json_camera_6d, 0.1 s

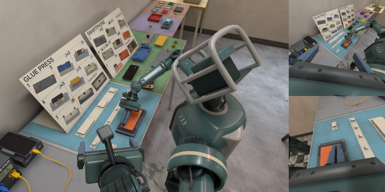R -111 142 1157, -30 93 -19, -94 -26 21, 4. L -90 121 517, -28 -19 94, 96 -3 28, 110. Base. Camera 932, 4 -74 -67
{"right": {"position": [-0.111, 0.142, 1.157], "rotation": [-0.148, -0.244, -0.958, -0.942, -0.261, 0.212], "gripper": 0.004}, "left": {"position": [-0.090, 0.121, 0.517], "rotation": [0.020, -0.981, -0.192, 0.960, -0.034, 0.276], "gripper": 0.110}, "base": [0.000, 0.000, 0.000]}

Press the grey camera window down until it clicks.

{"right": {"position": [-0.110, 0.150, 1.166], "rotation": [-0.167, -0.220, -0.961, -0.943, -0.248, 0.221], "gripper": 0.007}, "left": {"position": [-0.092, 0.121, 0.518], "rotation": [0.018, -0.981, -0.191, 0.961, -0.035, 0.275], "gripper": 0.110}, "base": [0.000, 0.000, 0.000]}
